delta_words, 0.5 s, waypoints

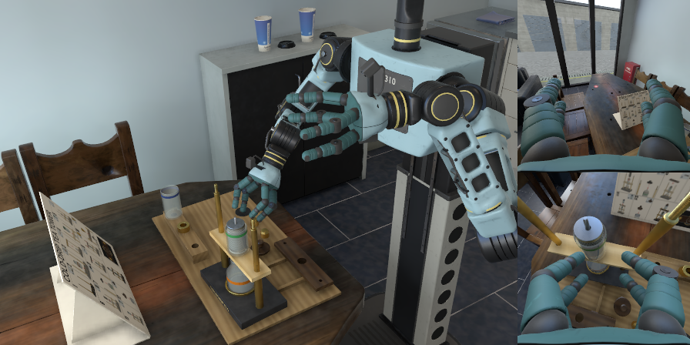R -71 756 1074, -50 72 -49, -70 0 72, 48, tips 18 -33 131, 19 32 131, -19 32 131, -19 -32 131. L 49 347 723, -99 7 -11, -11 -2 99, 112, tips 19 66 131, 19 -66 131, -19 -66 131, -19 66 131. Base. Camera 992, -3 51 86, 100 6 0

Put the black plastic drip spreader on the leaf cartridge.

R left 6 down 88 away 116 tipaway 1 cw 15 tipright 1 close 13t500507500i500494500m500494500r500506500 L right 0 tipaway 0i500500500m500500500 B500500500
